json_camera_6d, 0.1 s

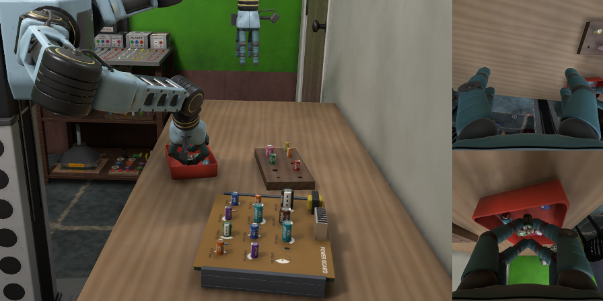R -88 10 1230, 1 57 82, -100 -3 3, 8, tips 19 -11 130, 19 13 131, -19 5 128, -19 -5 128. L 60 -277 1470, -2 94 35, 8 35 -93, 112, tips 19 66 131, 19 -66 131, -19 -66 131, -19 66 131. Base. Camera 480, 2 -94 -35
{"right": {"position": [-0.088, 0.010, 1.230], "rotation": [-0.038, 0.821, -0.569, -0.999, -0.027, 0.028], "gripper": 0.008, "thumb": [0.019, -0.011, 0.130], "index": [0.019, 0.013, 0.131], "middle": [-0.019, 0.005, 0.128], "ring": [-0.019, -0.005, 0.128]}, "left": {"position": [0.060, -0.277, 1.470], "rotation": [0.997, -0.011, 0.082, 0.081, 0.347, -0.934], "gripper": 0.112, "thumb": [0.019, 0.066, 0.131], "index": [0.019, -0.066, 0.131], "middle": [-0.019, -0.066, 0.131], "ring": [-0.019, 0.066, 0.131]}, "base": [0.000, 0.000, 0.000]}

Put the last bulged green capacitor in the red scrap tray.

{"right": {"position": [-0.088, 0.011, 1.230], "rotation": [-0.037, 0.821, -0.570, -0.999, -0.025, 0.030], "gripper": 0.007, "thumb": [0.019, -0.013, 0.130], "index": [0.019, 0.015, 0.131], "middle": [-0.019, 0.007, 0.128], "ring": [-0.019, -0.007, 0.128]}, "left": {"position": [0.060, -0.277, 1.471], "rotation": [0.997, -0.011, 0.082, 0.081, 0.346, -0.935], "gripper": 0.112, "thumb": [0.019, 0.066, 0.131], "index": [0.019, -0.066, 0.131], "middle": [-0.019, -0.066, 0.131], "ring": [-0.019, 0.066, 0.131]}, "base": [0.000, 0.000, 0.000]}
